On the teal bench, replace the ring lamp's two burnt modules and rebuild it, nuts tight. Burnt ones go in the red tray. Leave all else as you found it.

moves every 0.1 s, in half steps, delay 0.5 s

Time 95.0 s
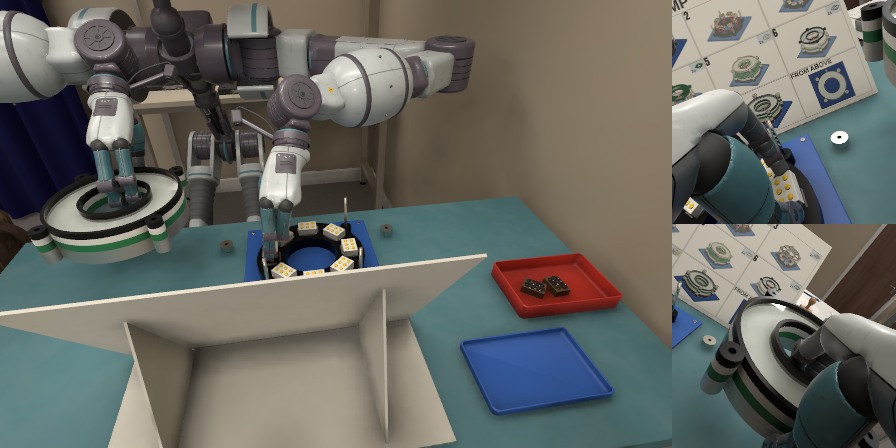C536 R411588398502599485513485402047t521523653i533591654m509592654e292537417 L471607384480597485484512598017t522467653i523416655m509444578e569559491

L501504504497502500500
L501508504497504500500
L501508504499504501500
L503504503
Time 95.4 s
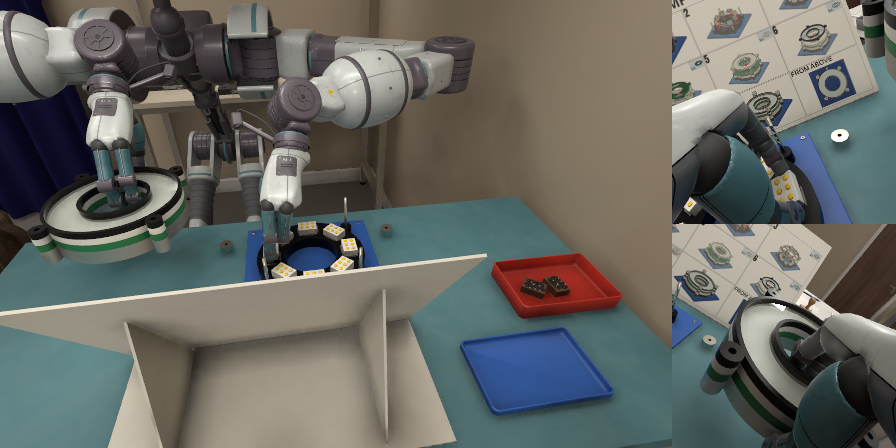C536 R411588398502599485513485402047t521523653i533591654m509592654e292537417 L471608384480597485484512598017t522467653i523416655m509444578e569559491

L504502504501500499500
L503502506504500496500
L497502500510500487500
L493504496517500480500t500487496
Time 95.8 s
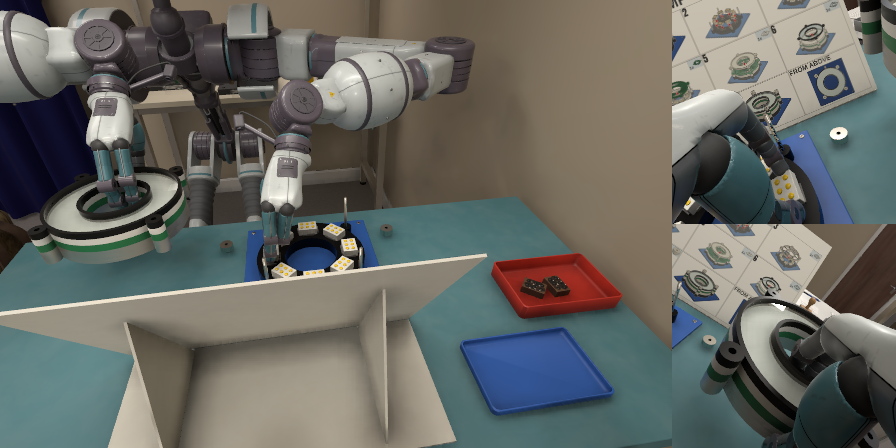C536 R411588398502599485513485402047t521523653i533591654m509592654e292537417 L471609384480597484485513598017t523467653i523416655m509444578e569560492

L491504494519500477500
L491504494518500478500t500490498i501511498
L496502496511500486500t500497500i500504500
L499500499503502494500t501500500i500499500
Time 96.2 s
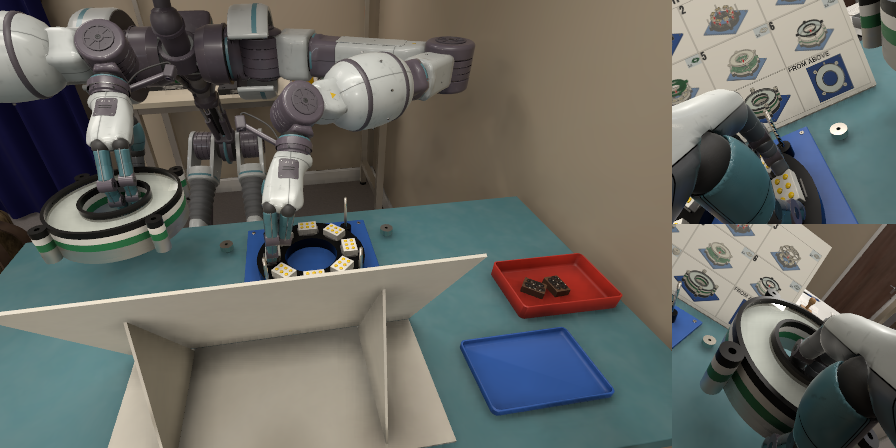C536 R411588398502599485513485402047t521523653i533591654m509592654e292537417 L472610385482597486486512598016t524466653i523415655m509444578e569560493

Lt501500500
Li500499500
Lt500501500i500499500
Lt500503500i500497500
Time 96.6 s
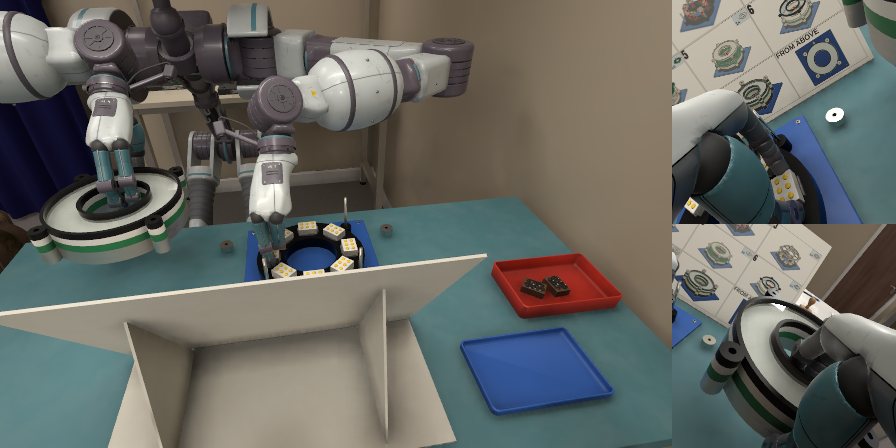C536 R411588398502599485513485402047t521523653i533591654m509592654e292537417 L471611384497600498487501599017t523467653i523416655m509444578e565558480

Lt500505500i500495500
Lt500504500
Li500499500m500500502
L499494501
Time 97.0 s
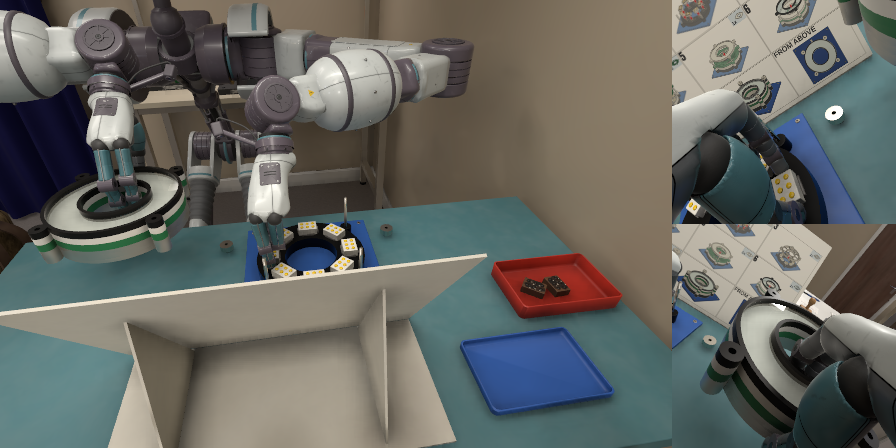C536 R411588398502599485513485402047t521523653i533591654m509592654e292537417 L471611384498600499488501599019t524468653i523413655m509444578e564558479

L500472503e499480501
L506446503m500501502e500474503
L527432509500496500500t499500500i499501500m500501504e506478520
L551434522501492499500m500501507e518482545
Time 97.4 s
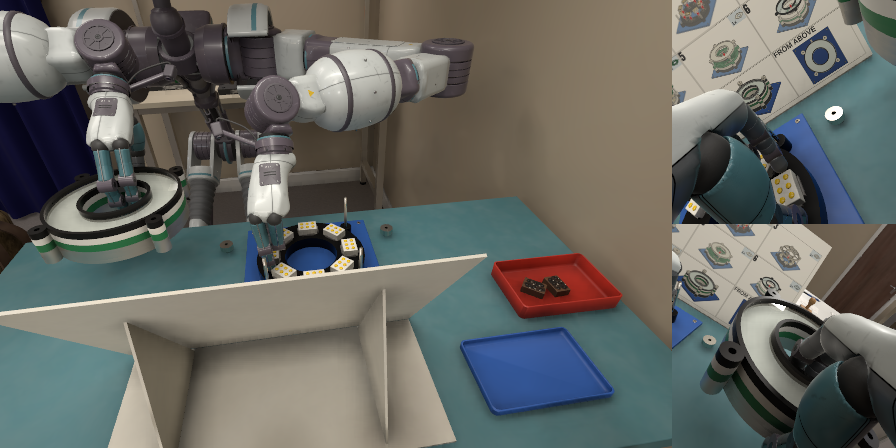C536 R411588398502599485513485402047t521523653i533591654m509592654e292537417 L471611384498600499488501599025t523472653i523409655m509444578e564558479

Ri499483496 L574444527500490500500t498500500m500500507
L587468537501490499500i500501499m500500507
L594484538501492499500m500501504
L594490538500492500500m500500504
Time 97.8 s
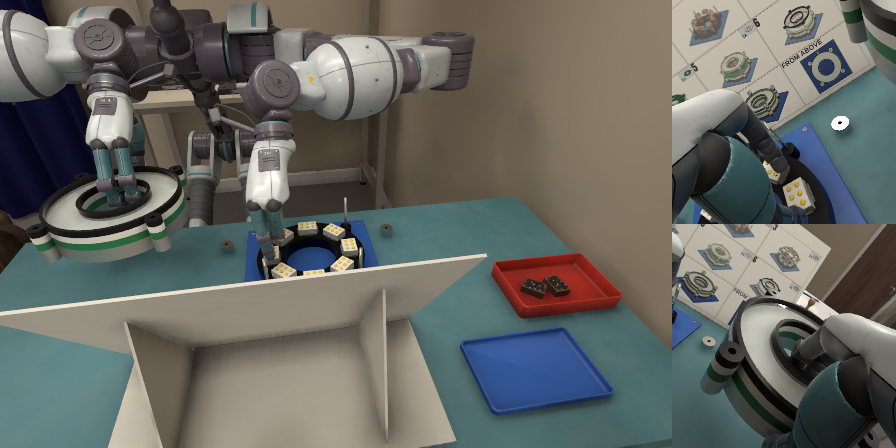C536 R411589398502599485513485402047t521523653i533591654m509592654e292537417 L472603385498600499488501599025t523473653i523410655m509445581e564554479

L594496538500490500500
L594498538501490499500
L595500537501490499500m500500501
L595502537501490499500
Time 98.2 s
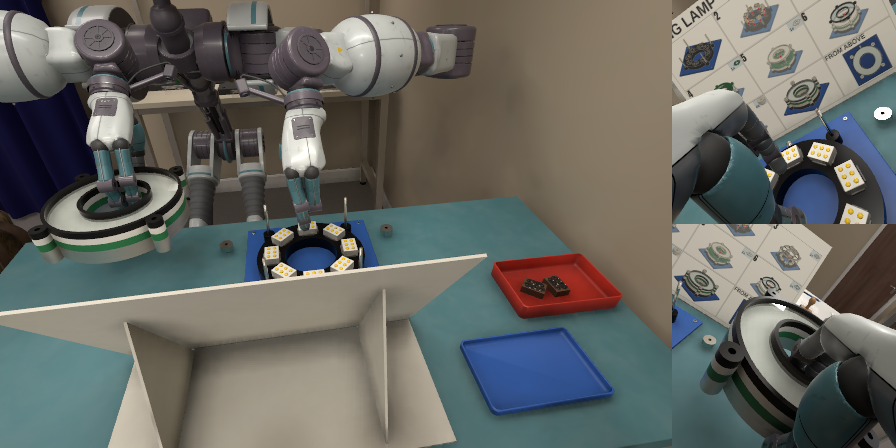C536 R411588398502599485513485402047t521523653i534591654m509592654e292537417 L489593391499600499481501598024t522473653i522411655m509445590e569552493

L594504538501490499500
L593506537501492499500e501510582
L593514537500492500500e498514576
L587524534500490500500e496512571
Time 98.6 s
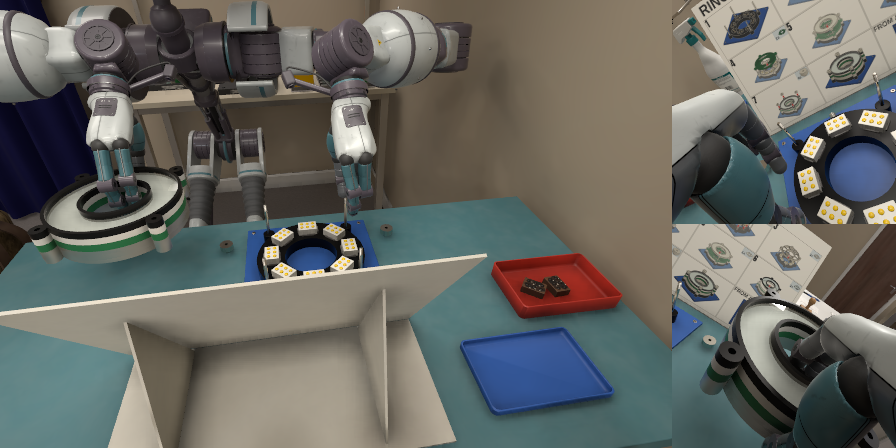C536 R411588398502599485513485402047t521523653i534591654m509592654e292537417 L509593399499600499474501597024t521473653i522411654m509445592e574554514

L564532526500492500500e495508551
L538538518501494499500
L517526508
hold
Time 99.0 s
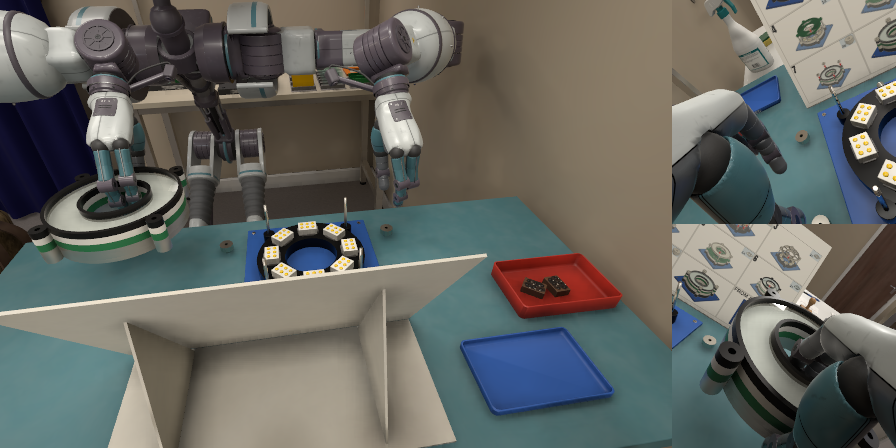C536 R411588398502599485513485402047t521523653i534591654m509592654e292537417 L530594407499600499468500595024t521473653i522411654m509446593e574556532

L499500499499500499500
hold
hold
hold
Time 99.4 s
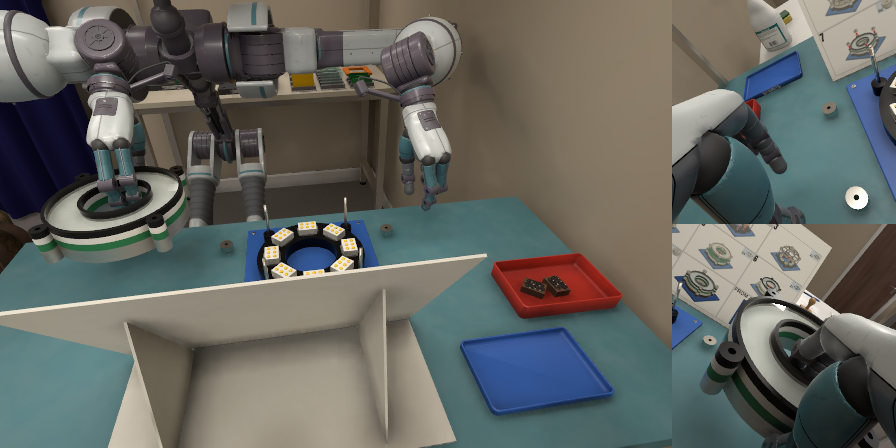C536 R411588398502599485513485402047t521523653i534591654m509592654e292537417 L542601412499600500463500593024t521473653i522411654m509446593e573558544

Lt500504501i500494502m499500505
Lt500516502i502481503m499495525
Lt500530501i506470501m498469551
Lt500533498i510469497m499441554
Lt500526496i508478496m500431534
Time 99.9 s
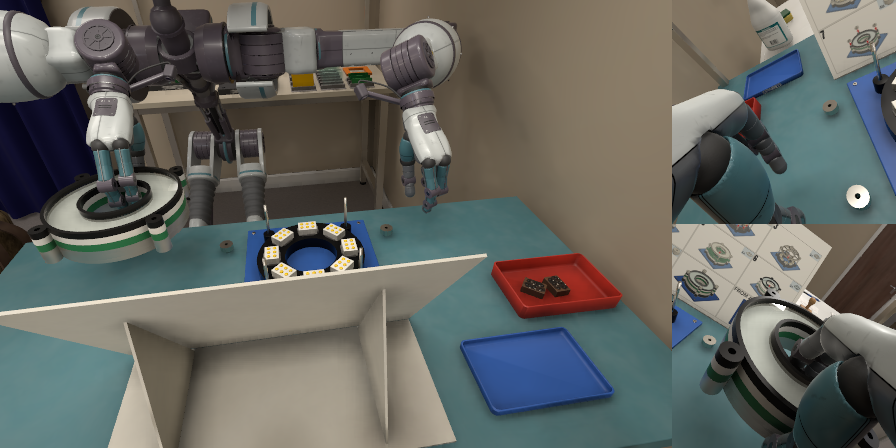C536 R411588398502599485513485402047t521523653i534591654m509592654e292537417 L542601412500600499463501593024t521473653i522411654m509446593e573558545

Li506488498m503459511
Lm502477500
hold
hold
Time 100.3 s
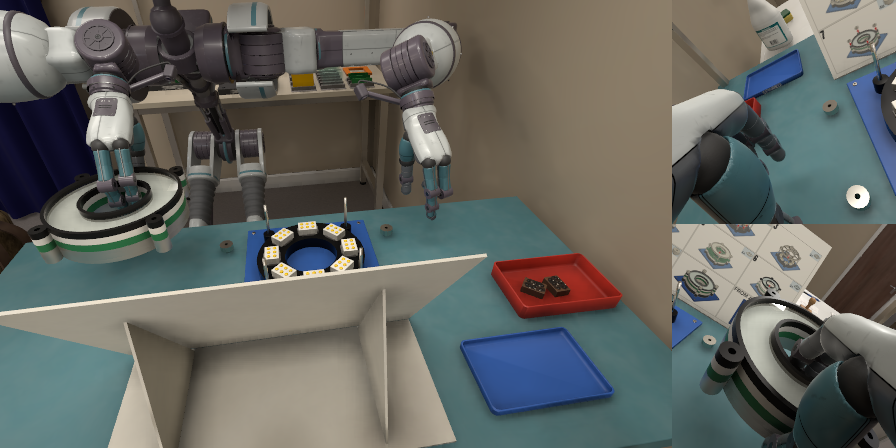C536 R411588398502599485513485402047t521523653i534591654m509592654e292537417 L542601412500600499463501593051t521488656i524393657m507440620e573558545

hold
hold
hold
hold
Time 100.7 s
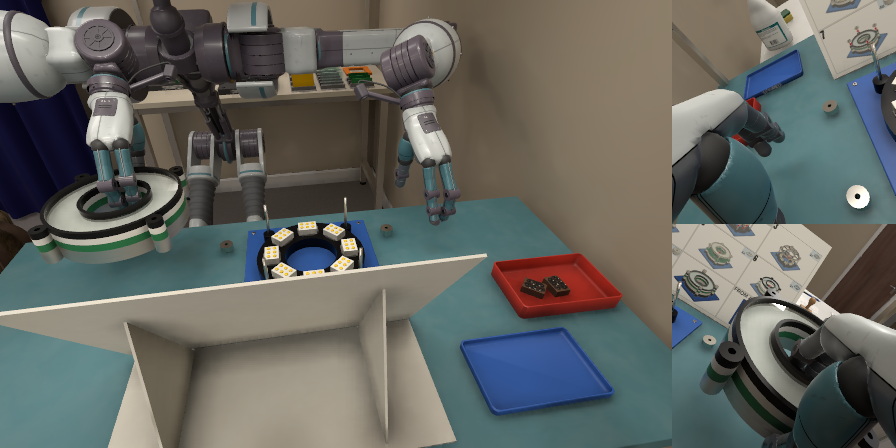C536 R411588398502599485513485402047t521523653i534591654m509592654e292537417 L542601412500600499463501593119t521513652i533370653m508376655e573558545

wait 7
R530496504 Lt500492501i500503500m500503500
R562496507 Lt500489501i500506500m500506500
R591498510 Lt500487501i500509500m500509500
R603498511 Lt500488500i500508499m500511500
R606496511e614490463 Lt500489500i500508499m500511500
R605496512e614486471 Lt500489500i500509500m501511500
R605498512e614492477 Lt500489500i500510500m501511500
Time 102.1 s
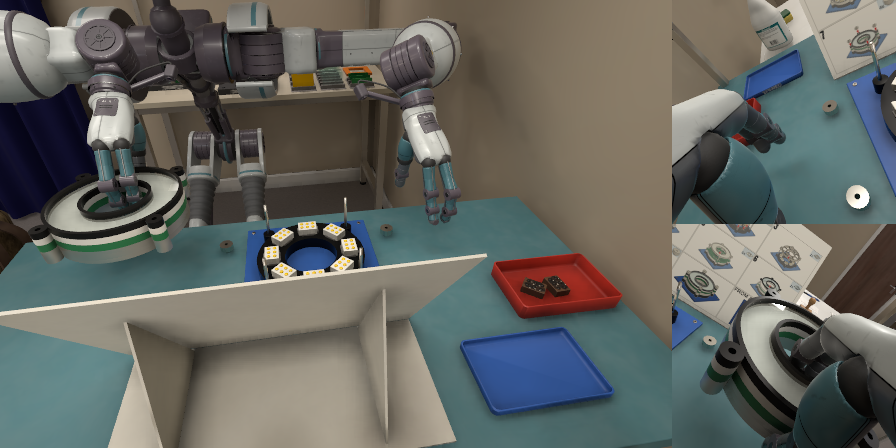C536 R412588398502599485513485402047t521523653i534591654m509591654e294537416 L542601412500600499463501593119t521514652i534372654m509370654e573558544

R605498512e613492484 Lt500489500i500511500m500511500
R606496511e607492490 Lt500489500i500511500m500511500
R606496511497500497500e609492497 Lt500490500i500511500m500511500
R605500512 Lt500491500i500511500m500511500
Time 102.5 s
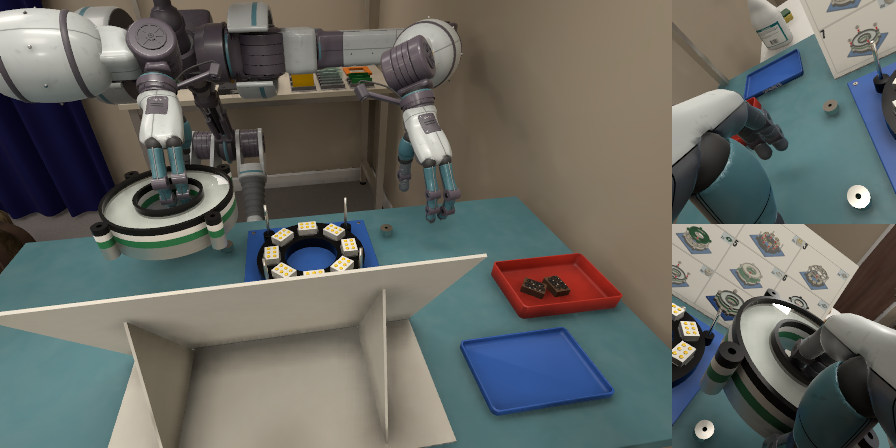C536 R434588400502599485513485402047t521523653i534591654m509592654e317536407 L542601412500600500463500593092t521496653i533384655m509383654e573558545

R603500511 Lt500493500i500511500m500511500
R592508511 Lt501500500i500501500m500501500
R578510509 Lt500503500i501500500m500500501
R548510505 Lt500501500i500502500m500502500
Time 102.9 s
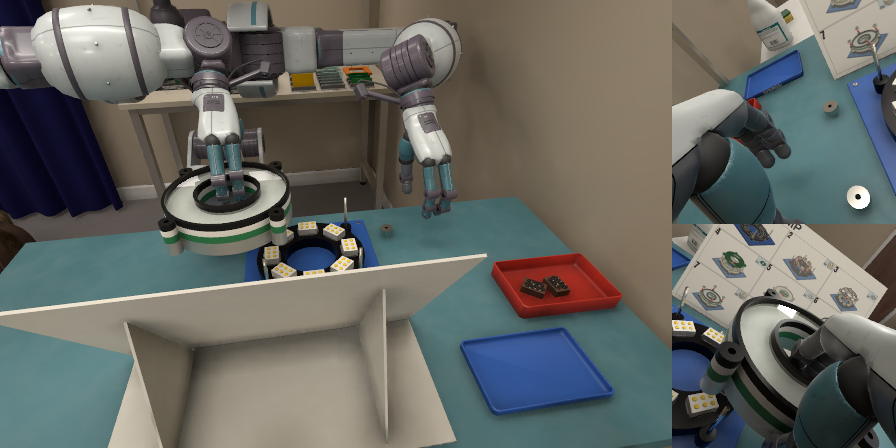C536 R454589402501599485513485402047t521523653i534591654m509592654e342534403 L542601411500600499463501593069t521485653i533396654m509395654e573558544

R518510501 L499498501i500501500m500501500
Lt500493500i499504500m500504499
R497500500 Lt500498500i500502500m500502500
R499496501 Lt500499500i500501500
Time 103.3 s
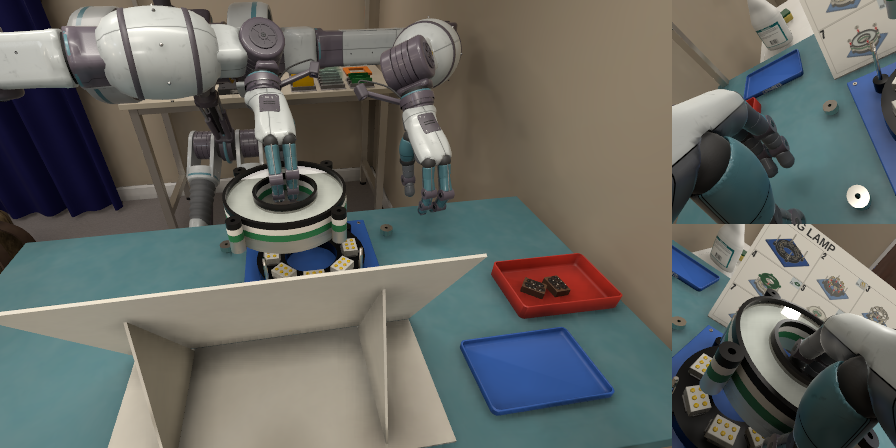C536 R480590405501599486513486402047t521523653i534591654m509592654e365534404 L542601412500600499463501593045t522474653i533409655m509409654e573558544

Lt500494499i500504499m500504499
Lt500499500i500501500m500501500
Li500499500
Lt500503501i500498501
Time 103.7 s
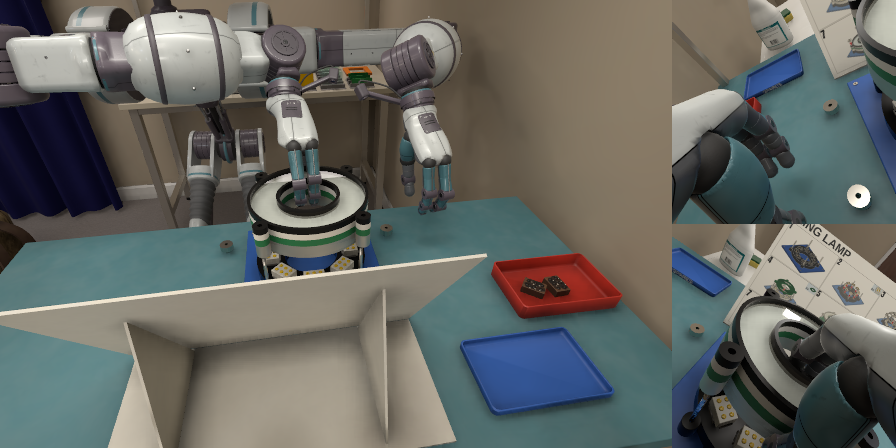C536 R486593405502599486513485402047t521523653i534591654m509592654e371536405 L542601412500600499463501593045t522475653i533410655m509409654e573558545

Lm500499500
R499494501 Lt500501500
hold
hold
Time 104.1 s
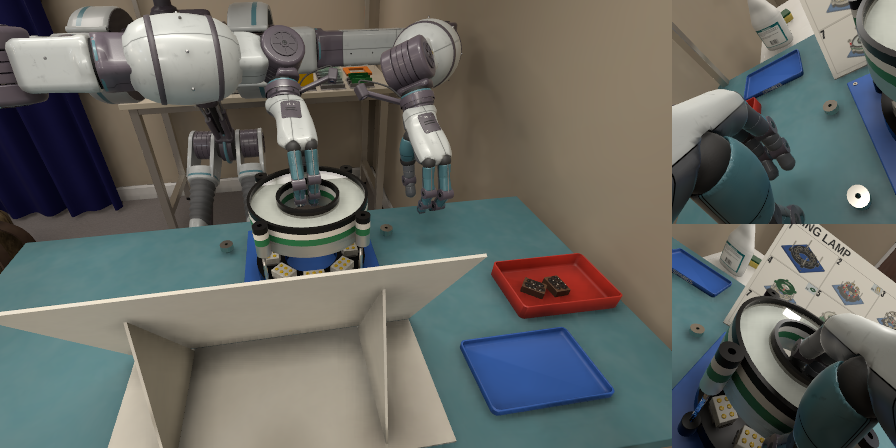C536 R486593405502599485513485402047t521523653i534591654m509592654e371536405 L542601412500600499463501593038t522471653i533413654m509412654e573558545

hold
R499504501497500500500
R499510501
R499510501t504535491
R500504500497500500500
R500502500
R499502501
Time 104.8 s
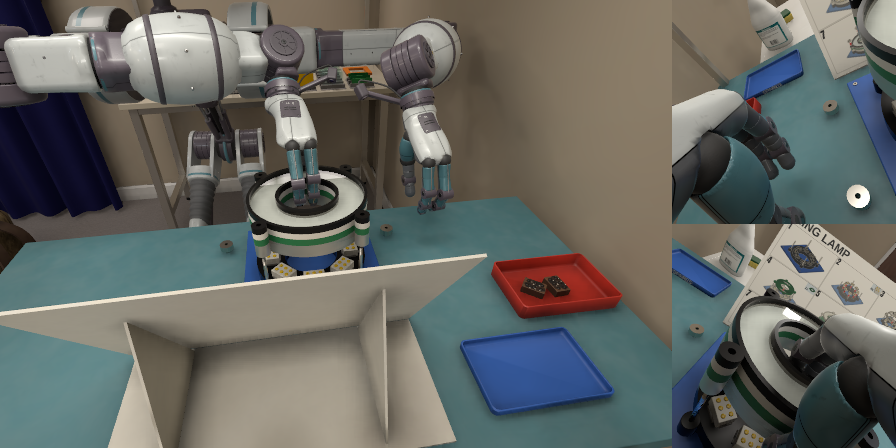C536 R486593405502599485513485402047t521523653i534591654m509592654e371536405 L542601412500600499463501593041t522473653i533411655m509411654e573558545

hold
hold
hold
R500506500
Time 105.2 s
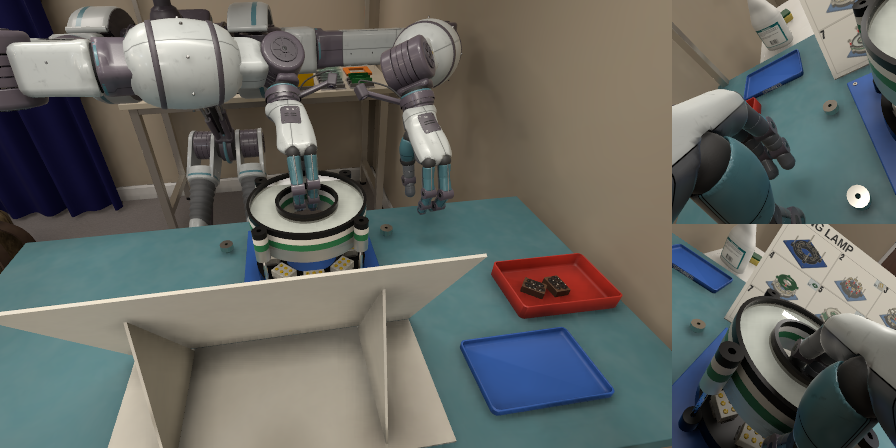C536 R486596405502599486513486402047t521523653i534591654m509592654e371537405 L542601412500600499463501593041t522473653i533411655m509411654e573558545

R500514500
R500514500
R500506500
hold
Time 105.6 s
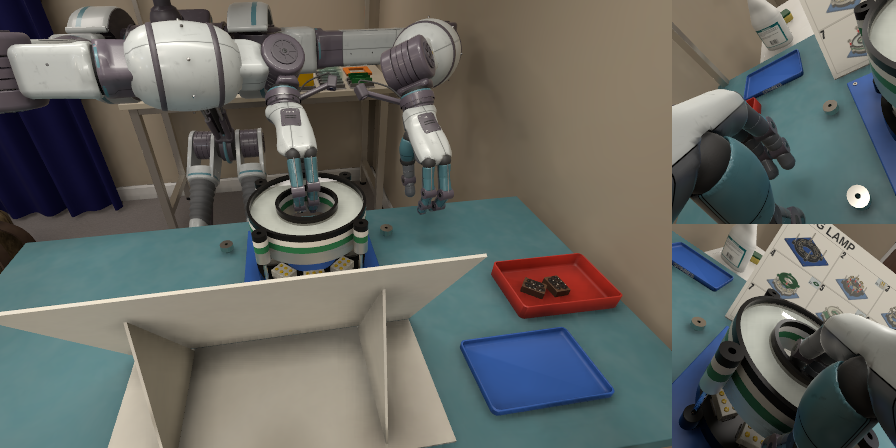C536 R486597405502599486513486402047t521523653i534591654m509592654e371537405 L542601412500600499463501593041t522473653i533411655m509411654e573558545

hold
hold
R500506503
R499516501
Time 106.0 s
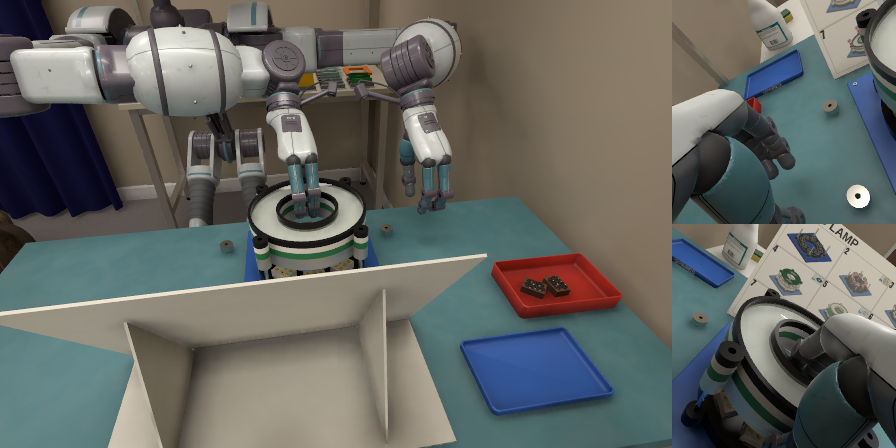C536 R486600405502599486513486402047t521523653i534591654m509592654e371539404 L542601412500600499463501593041t522473653i533411655m509411654e573558545

R500522500
R500524500
R499528501
R499528501
R500522500
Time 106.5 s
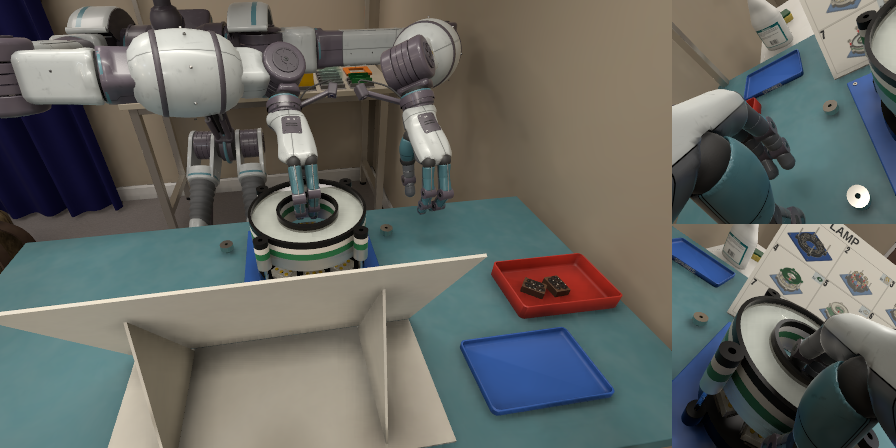C536 R486601405502599486513486402047t521523653i534591654m509592654e372539404 L542601412500600499463501593041t522473653i533411655m509411654e573558545

R500516500e501516499
R500510500e500526497
R499506501e500528497
R499502501e499512499
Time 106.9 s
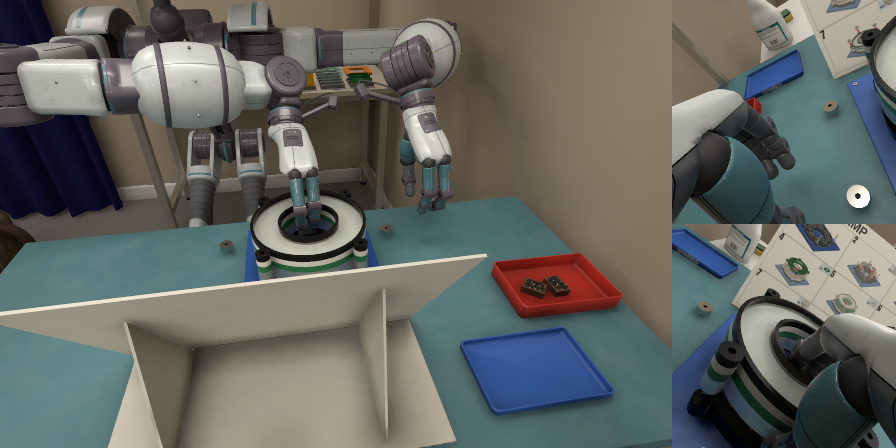C536 R486607405502599486513486402047t521523653i534591654m509592654e372543404 L542601412500600499463501593041t522473653i533411655m509411654e573558545

hold
hold
hold
R500500500500500500500t502527494i499487497m499486495
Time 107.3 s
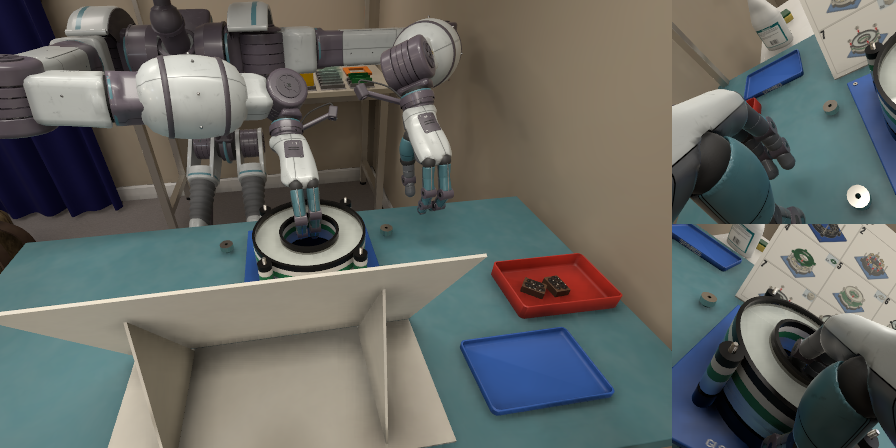C536 R486612405502599486513486402047t521523653i534591654m509592654e372547403 L542601412500600499463501593041t522473653i533411655m509411654e573558545

Rt501509499i500496500m500495499
R500500500497500500500t500499500i500501500m500501500
hold
Ri500501500m500501500
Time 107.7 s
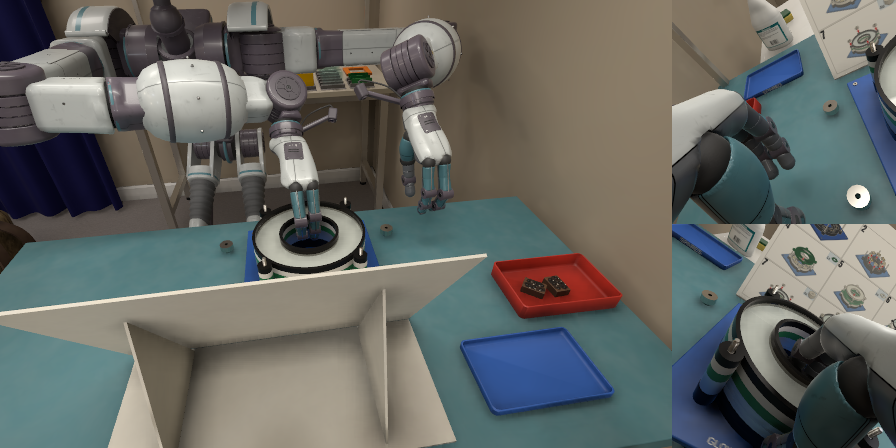C536 R486612405502599486514486402047t521523653i534591654m509591654e372549403 L542601412500600499463501593041t522473653i533411655m509411654e573558545

Rt500500499i500501500
Rt500498500i500503500m500503500
R500498500t500494500i500507500m500507500
R500486500t500490500i500509500m499510500
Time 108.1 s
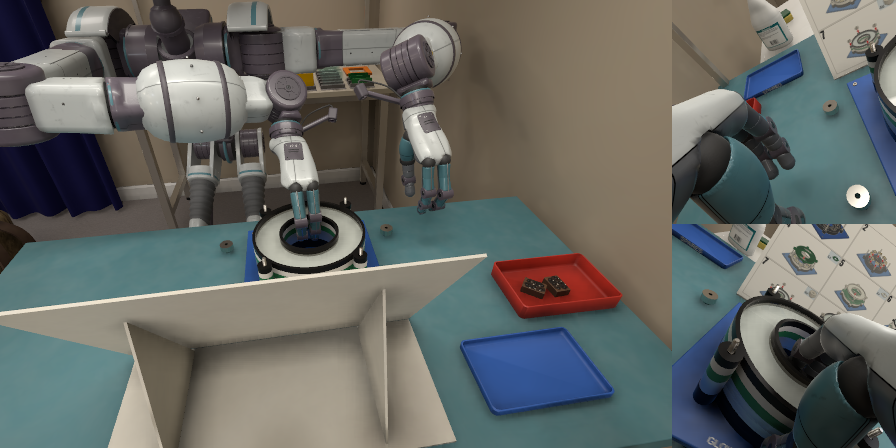C536 R486612405502599486514486402050t521522653i534592655m510592654e372549403 L542601412500600499463501593041t522473653i533411655m509411654e573558545

R501470501i500508500m499509500
R501462501t500496500m500505500
R499460501m500501500
R497444500
R496430493
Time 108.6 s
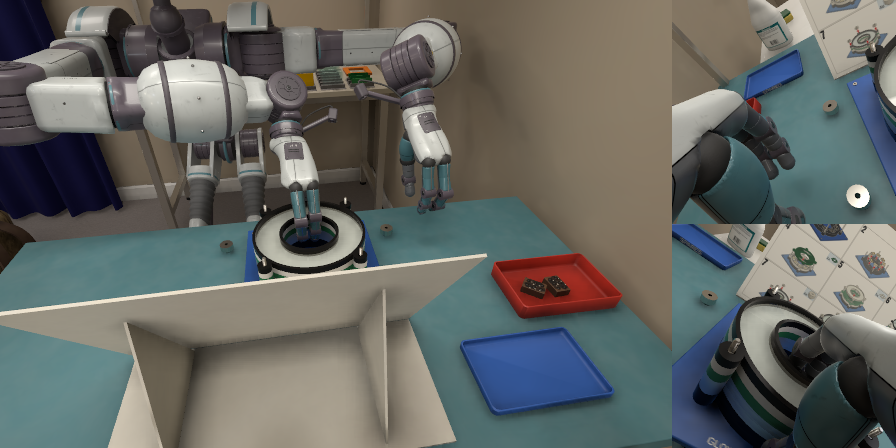C536 R486612405502599485514485402057t521519653i534596655m510596654e372549403 L542601412500600499463501593041t522473653i533411655m509411654e573558545

R475444468503502500500
R452468437507504501500t500503500i500498500m500498500
R438488420508504500500t500506500i500495500m500495500
R435496418508504500500t500510500i500492500m500492500e425512491
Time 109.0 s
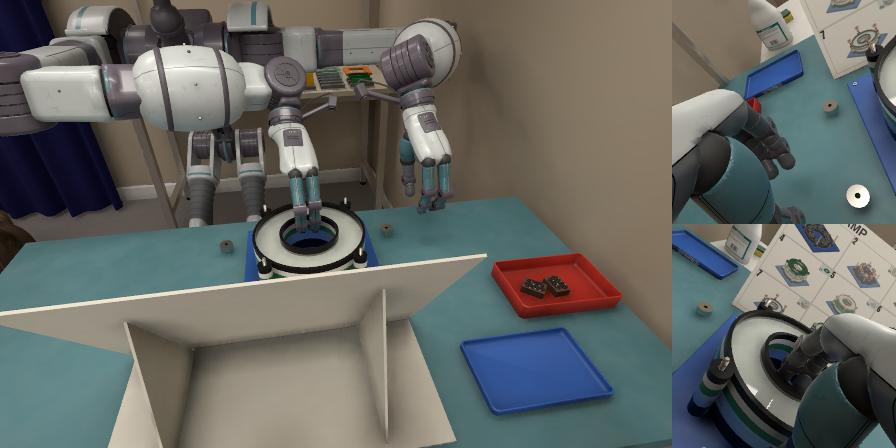C536 R486605405502599485514485402072t521511653i534604655m509605654e372545404 L542601412500600499463501593041t522473653i533411655m509411654e573558545

R436500419507504501500t500511500i500490500m500490500e431514494
R438500420506506500500t500511500i500489500m500489500
R438500420506506500500t501506499i499496499m500497499
R438504420507504501500t500497500i500499500m500500501 L494500500
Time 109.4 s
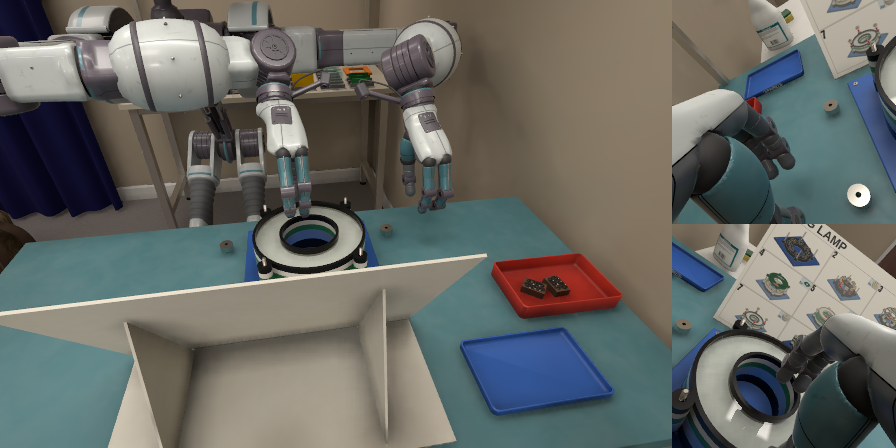C536 R481594399501599487512487402071t521512653i534604655m509604654e364539403 L542601412500600499463501593041t522473653i533411655m509411654e573558545

R439516422507504501500t500499500i500498500m500499500 L467500493
R444528429506504500500t500498500i500501500m500500501 L440500490e505504463
R461540448504504499500t501514498i499494499m500494498 L431502488
R480546472503504500500t500501500i500499500m500499500 L436504491
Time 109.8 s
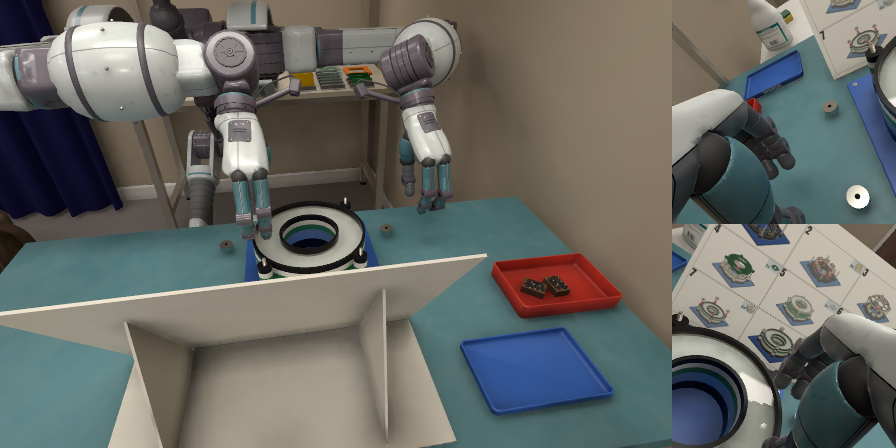C536 R467593381501600493509493401049t521524653i534593655m509593654e348541402 L542601412500600499463501593041t522473653i533411655m509411654e573557545

R494528492i500501500 L463502495
R500510500t500509499i500495499m500494499 L489502500
Rt500499500i501500500m500499500
Rt501506499i500497500m500497499
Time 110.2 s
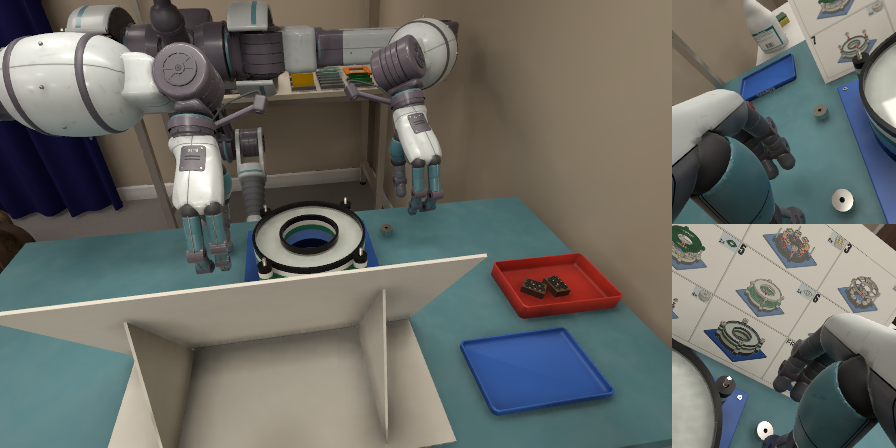C536 R454597365500600499506499400046t521524653i534590655m509591654e337545402 L535601411500600499463501593041t522473653i533411655m509411654e574557541

R500506500t500494501i500503501m500503501 L500506500
R499532501 L501532499
R497558503 L501558499501500501500
R499564501 L500564500
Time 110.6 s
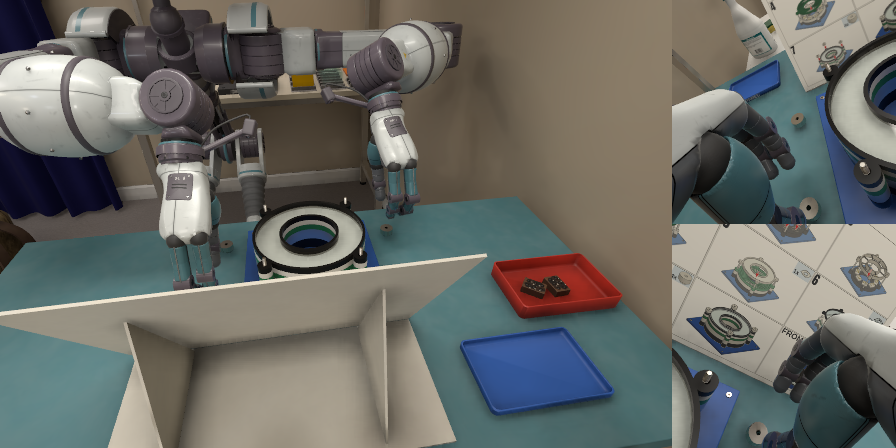C536 R451603361500600500504500400042t521527653i533589654m509590654e335548402 L527602409500600499463501593041t522473653i533411655m509411654e574557535

R500556500 L500554500
R500538500 L500538500
R500524500t500502500i500498500m500498500 L500522503t500499500i500503499m500501500
R500512500500500500500t500505500i500495500m500495500 L500512503t500495500i500507499m500505500
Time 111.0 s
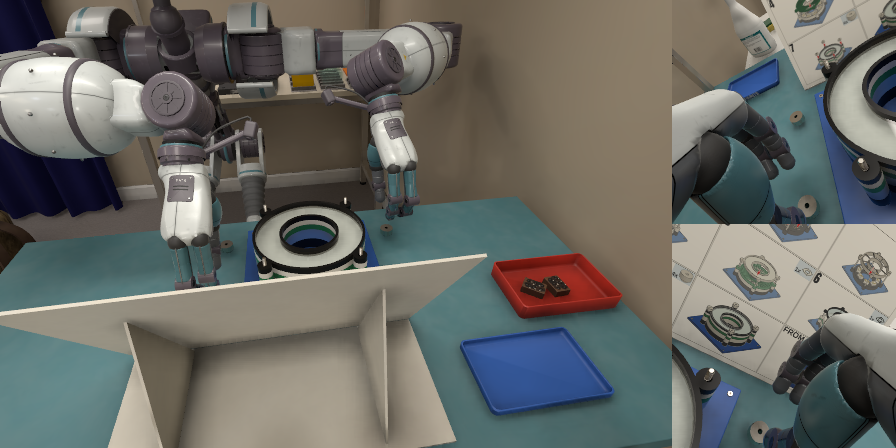C536 R451605362500600500504500400038t522529653i533588654m509588654e335550402 L527605410500600499463501593041t522473653i533411655m509411654e574557535

R500506500 L500506500i500506500
R500502500t500504500i500495500m500495500 Lt500496500m500505500
Rt500503500i500495500m500495500 Lt500496500i500504500m500505500
Rt500503500i500495500m500495500 L500500500i500505500m500505500
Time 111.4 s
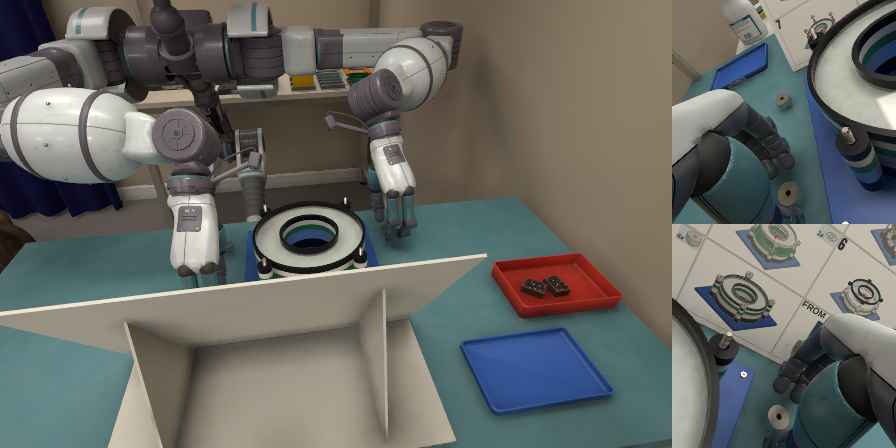C536 R451617362500600500504500400041t522527653i533589655m509588654e334556402 L527616409499600500462500593041t522473653i533411655m509411654e574558535

Rt500503500i500495500m500495500 Lt500496500i500505500m500505500
Rt500504500i500495500m500495500 Lt500496500i500505500m500505500
Ri500495500m500495500 Lt500496500i500505500m500505500
Rt499504500i500495500m500495500 Lt499496500i500505500m500505500
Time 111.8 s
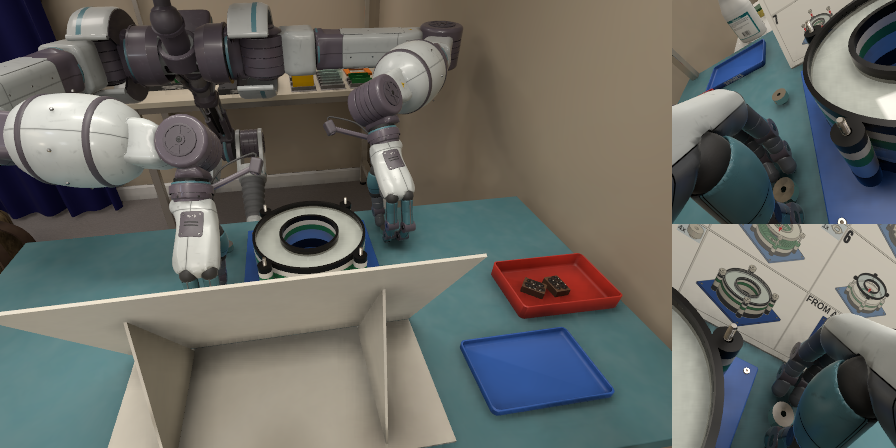C536 R451619362500600500504500400031t522532653i533583655m509583654e335557402 L527618410499600500463500593031t522468653i533417655m509416654e574558536

Rt499500500i500499500m500499500 Lt500499500i500501500m500501500
Rt500506499i500498499m500498499 Lt500494499i500502499m500502499
Rt501512497i499496498m500496498 Lt501488497i499504498m499504498
Rt502515496i499494498m499494497 Lt501485496i499506498m499506497
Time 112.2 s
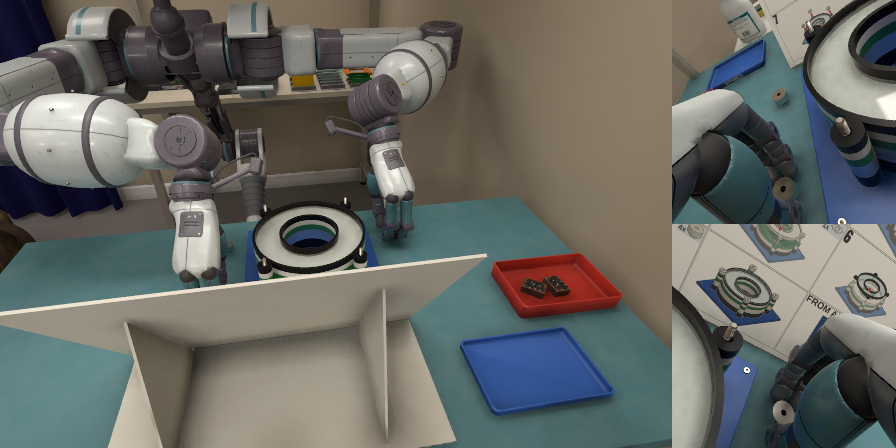C536 R451619362500600500504500400022t522535653i533577655m509577654e334557402 L527618410499600500463500593021t522464653i533423655m509422654e574558536

Li499506498
Rt502514496i499492498m499493497 Lt501486496i499508498m500508497
hold
R500494500 L500496500
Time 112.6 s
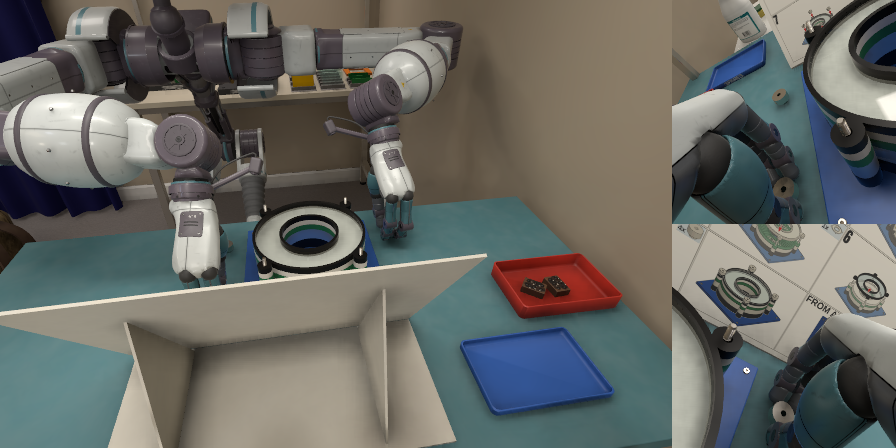C536 R451619362500600500504500400019t521536653i534575655m509575655e334557402 L527618410499600500463500593019t522464654i534425655m509424655e574558536

R500468500500494500500 L500470500500502500500
R503434500500486500500 L497442500500506500500
R507406501500478500500 L489418500500510500500
R513398504500472500500 L479408499500512500500
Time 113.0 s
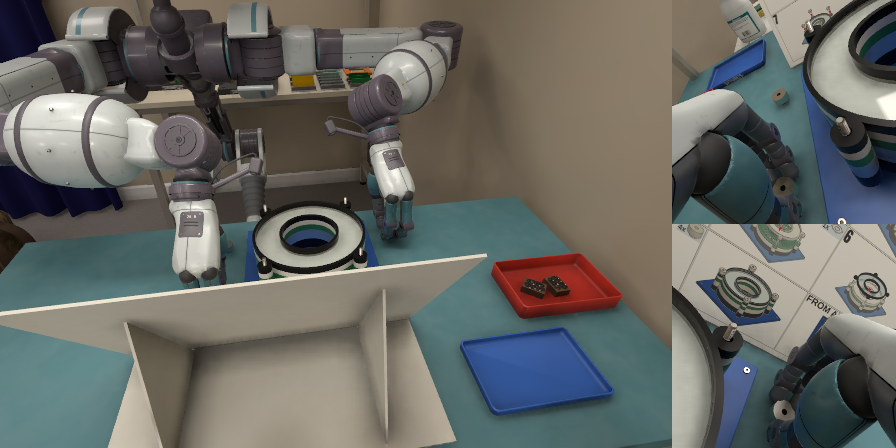C536 R451619362500600500504500400016t522538653i534575655m508574654e334557402 L527618410499600500463500593016t522462653i534425655m509425654e574558536

R533402507500468500500 L457414495500512500500
R555420509501468499500 L436432494500512500500
R579456513501470499500 L424458493500512500500
R588490513500472500500 L424480493500512500500
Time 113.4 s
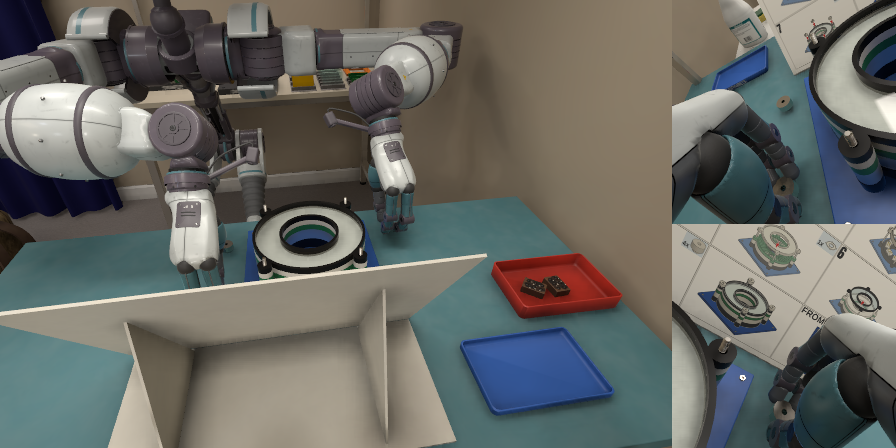C536 R451612362500600500509500400016t522538653i534575655m508574654e333553402 L527612409499600500464500593016t522462653i534426655m509425654e574557536

R565514510500480500500 L445500494
R533522504499490499500 L472508495500504500500
R510516501499496499500 L489504500
hold
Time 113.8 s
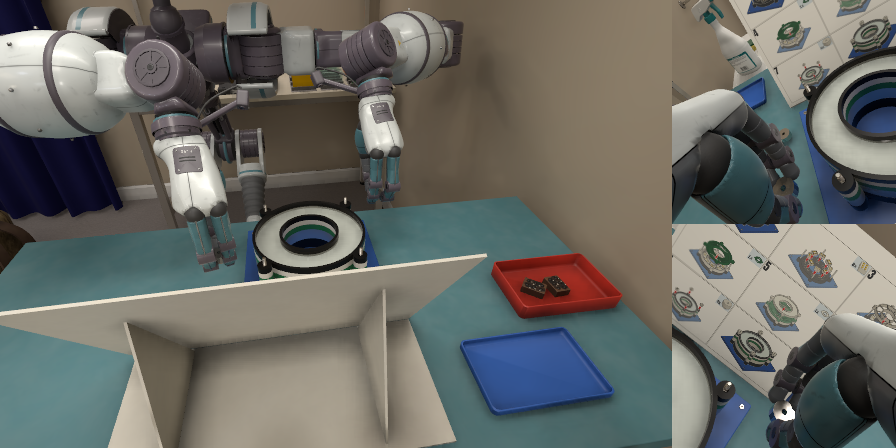C536 R458592363499600500531500405016t522538653i534575655m508574654e335543402 L518594409500600499473501596016t522462653i534426655m509425654e574556531

hold
hold
hold
hold
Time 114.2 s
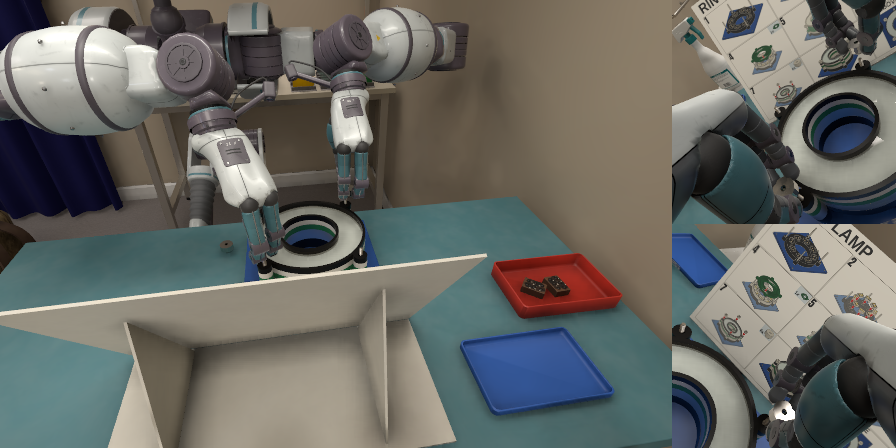C536 R472593365499600500545501411016t522538653i534575655m508574654e345544402 L506593408500600499478501598016t522462653i534426655m509425654e574556522

L499500499
R500502500
L500500500
hold
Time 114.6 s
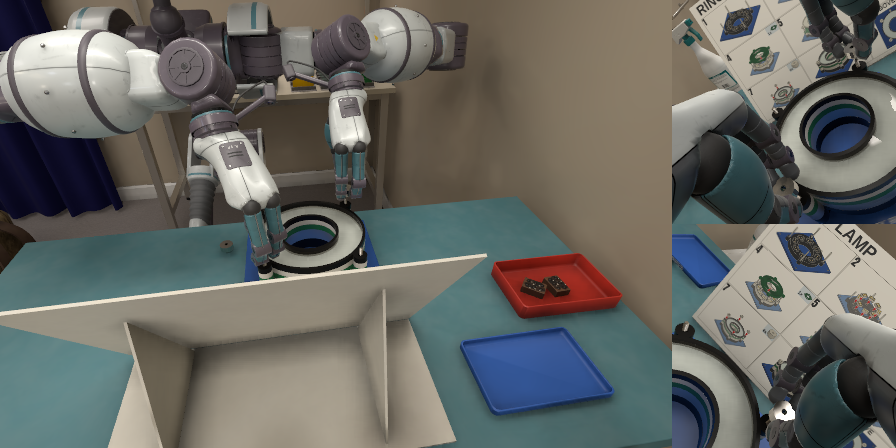C536 R472593365499600500546500411016t522538653i534575655m508574654e345545401 L505592408500600499479501598016t522462653i534426655m509425654e574556522

hold
hold
R499502501501500499500 L500502500
R497506503i498491497 L500506500501502501500
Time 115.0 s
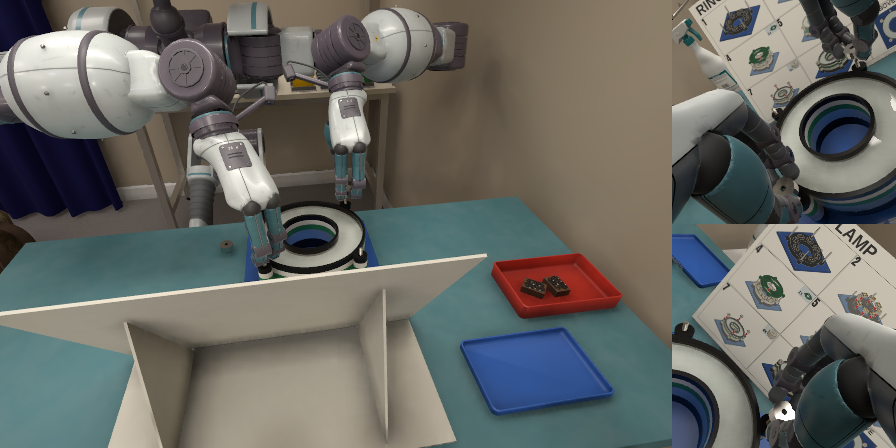C536 R472594365499600500546500411016t522538653i534575655m508574654e345545401 L505592408500600499479501598016t522462653i534426655m509425654e574556522

R499508501 L500510500
R500510500 L501510501
L501508501
hold
hold
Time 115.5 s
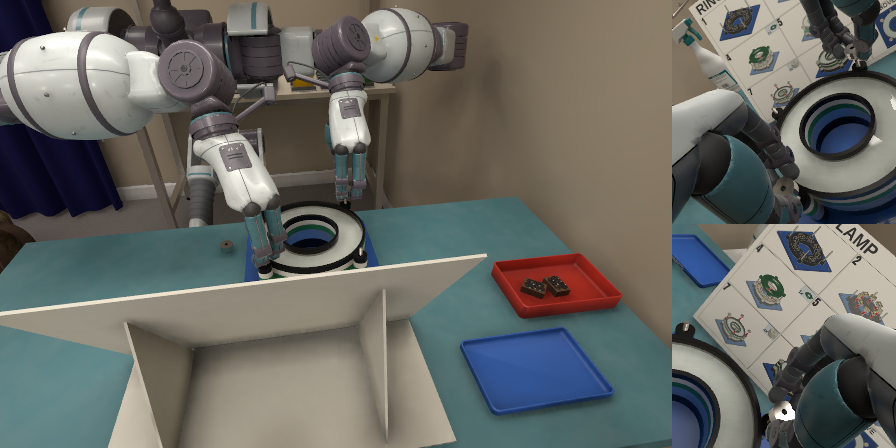C536 R472594366500600500546500411016t522538653i534575655m508574654e345545401 L505593408500600499479501598016t522462653i534426655m509425654e574556522

hold
R500504500 L500502500
R500508500 L499506501
R500508500 L499508501
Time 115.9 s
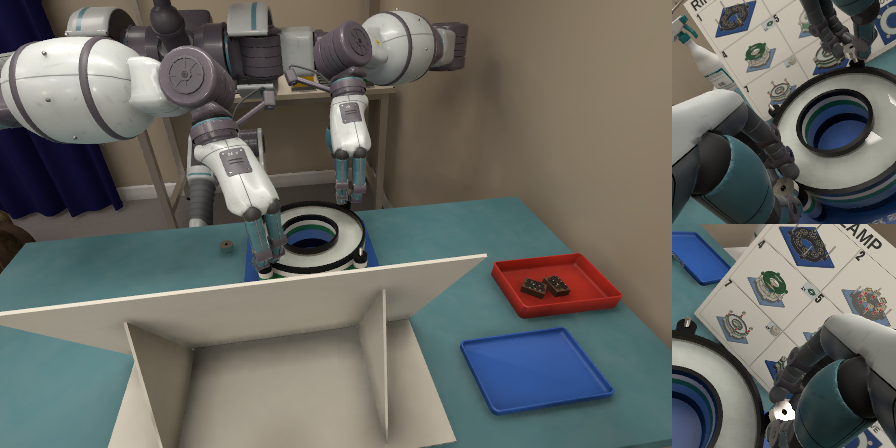C536 R472595366500600500546500411016t522538653i534575655m508574654e344546401 L506595408499600500480500598016t522462653i534426655m509425654e574556523

R500506500t501510498i499493498m500495498 L500508500t500489497i499506498m500505498
R499504501t500503499i500498499m500498499 Lt500496499i500502499m500502499
Rt500499500i500501500m500501500 L500504500t500501500i500499500m500499500
R500500500
